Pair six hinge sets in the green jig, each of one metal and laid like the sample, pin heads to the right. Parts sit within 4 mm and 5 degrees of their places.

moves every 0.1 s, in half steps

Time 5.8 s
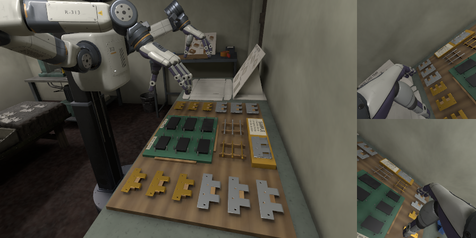C527 R489547394500600500597500477096t515488623i521606624m504606625r487607622l472604602e385495379 L519542499500600500403500524096t515512623i521394624m504394625r487393622l472396602e497504588

hold
B500496500
B500486500
B500472500
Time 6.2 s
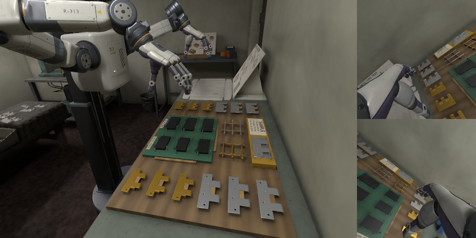C527 R488547392500600499597500477096t515488623i521606624m504606625r487607622l472604602e384495377 L519542497500600499403500523096t515512623i521394624m504394625r487393622l472396602e497504586

B499459501
B499448501
B500441501
B500437501
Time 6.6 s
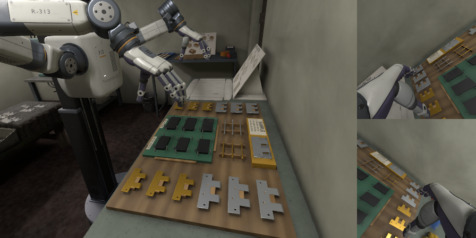C527 R483547370500600500597500477096t515488623i521606624m504606625r487607622l472604602e380495358 L513541474500600500403500523096t515512623i521394624m504394625r487393622l472396602e492504566

B499437501
B499440501
B499446500
B499457500
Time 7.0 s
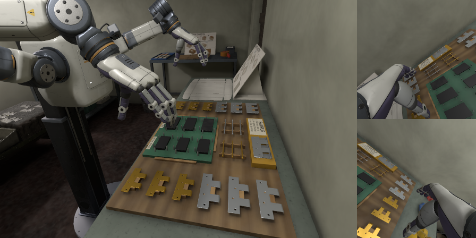C527 R478548348500600500597500477096t515488623i521606624m504606625r487607622l472604602e374495333 L508542452500600500403500523096t515512623i521394624m504394625r487393622l472396602e485504542

B500470500
B500483501
hold
hold
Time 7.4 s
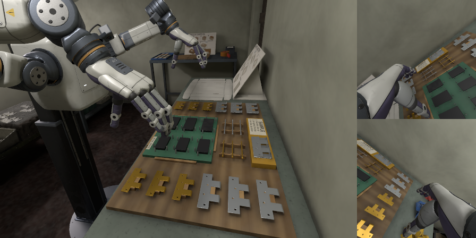C527 R476548340500600500597500477096t515488623i521606624m504606625r487607622l472604602e371495324 L506542444500600500403500523096t515512623i521394624m504394625r487393622l472396602e483504533

hold
hold
hold
hold
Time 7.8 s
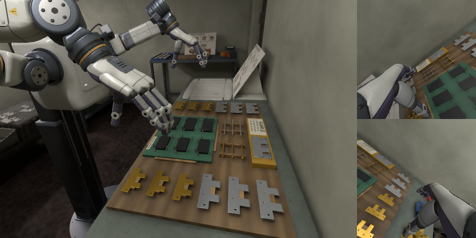C527 R476547340500600500597500477096t515488623i521606624m504606625r487607622l472604602e372495325 L506542445500600500403500523096t515512623i521394624m504394625r487393622l472396602e483504534

L498502500498500502500
L494506499495498505500
L487512494488496512500
L478518490482494522500e501516514
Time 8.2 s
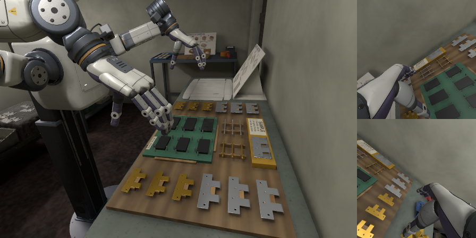C527 R476547340500600500597500477096t515488623i521606624m504606625r487607622l472604602e372495324 L504543444494600495402495521096t515512623i521394624m504394625r487393622l472396602e483506534

L469522486473492530500e496514523
L458526484467488539500e497522527
L448524482462484546500e496530533
L441518479458478555500e495536538
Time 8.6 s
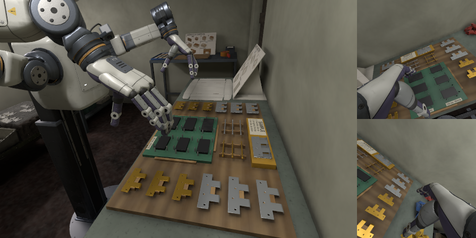C527 R476547340500600500597500477096t515488623i521606624m504606625r487607622l472604602e372495324 L494548439469591471405473516096t515512623i521394624m504394625r487393622l472396602e483510539

L437510478454472566500e492540542
L434496476452466577500e490544545
L435482478449462585500e486548545
L442466483449454595500e480546553
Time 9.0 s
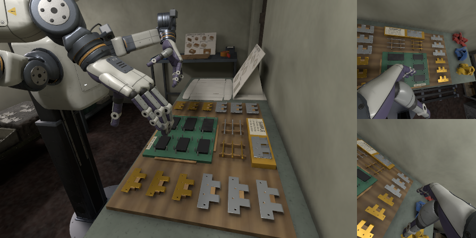C527 R476547340500600500597500477096t515488623i521606624m504606625r487607622l472604602e372495324 L480545433442550436428431512096t515512623i521394624m504394625r487393622l472396602e481518548

L453452489451450605500e475550558
L473440495453446615500e470548557
L493432505457442623500
L518430517460440632500
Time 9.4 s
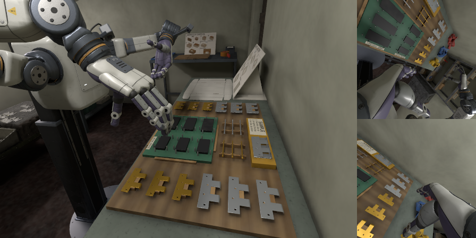C527 R476547340500600500597500477096t515488623i521606624m504606625r487607622l472604602e372494324 L476530432460484410492403521096t515512623i521394624m504394625r487393622l472396602e476527559

L539436531462440638500
L561450543463440644500
L579468558465442647500
L589492568466444649500
